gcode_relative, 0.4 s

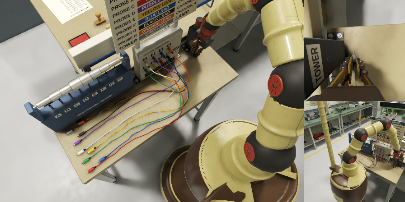R 574 -284 22, 13 -3 -99, -99 -2 -13, 13. Camera 146 345 986, 32 -25 -92, -58 -81 2

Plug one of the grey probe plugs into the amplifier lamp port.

G91 G1 X0.0 Y0.0 Z0.0 A0.0 B0.0 C0.0 S0.1
